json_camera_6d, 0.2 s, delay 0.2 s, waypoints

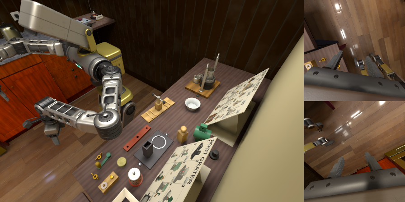R -872 2 877, 4 69 72, -86 39 -33, 63. L -458 170 750, -19 72 67, -30 -69 66, 69. Base. Camera 846, -4 -69 -72
{"right": {"position": [-0.872, 0.002, 0.877], "rotation": [0.514, 0.603, -0.610, -0.857, 0.393, -0.333], "gripper": 0.063}, "left": {"position": [-0.458, 0.170, 0.750], "rotation": [-0.934, 0.082, -0.348, -0.305, -0.690, 0.657], "gripper": 0.069}, "base": [0.000, 0.000, 0.000]}

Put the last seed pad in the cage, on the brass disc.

{"right": {"position": [-0.871, 0.001, 0.877], "rotation": [0.515, 0.605, -0.607, -0.856, 0.393, -0.335], "gripper": 0.063}, "left": {"position": [-0.457, 0.169, 0.750], "rotation": [-0.937, 0.067, -0.343, -0.293, -0.689, 0.663], "gripper": 0.069}, "base": [0.003, 0.000, 0.028]}
